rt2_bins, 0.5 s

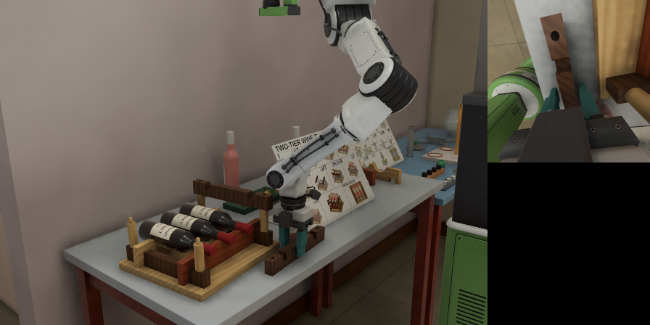R 325 260 28, 0 0 -100, 100 8 0, 41. Base. Camera -404 1245 619, 65 -71 -27, -74 -67 -3

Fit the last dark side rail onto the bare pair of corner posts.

0 128 128 130 128 128 127 253 128 128 128
